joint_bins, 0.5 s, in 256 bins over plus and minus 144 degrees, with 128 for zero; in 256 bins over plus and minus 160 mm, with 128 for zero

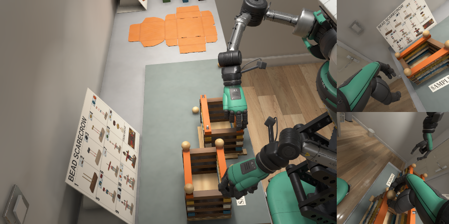R joints 113 23 -97 95 118 -54 -25, 438 93 1008, -1 -1 -100, -2 100 -1, 20, tips 14 30 124, 24 65 125, 5 64 125, -10 40 60, -21 39 54. L joints 140 89 -115 111 83 -71 24, 491 397 1049, 0 -1 -100, -100 1 0, 44, tips 15 -17 125, 24 -76 125, 6 -77 125, -10 -40 66, -22 -39 59. Torso joints 226. Base. Camera 624 979 1886, 4 -74 -67, -100 3 -10

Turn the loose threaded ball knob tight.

149 121 112 140 105 136 196 15 129 128 129 128 128 128 128 128 128 128 129 126 128 129 127 128 128 128 128 128 128 128 117 128 128 128 128 128 128 128 128 128 128 128 128 128 128 128 127 128 128 128
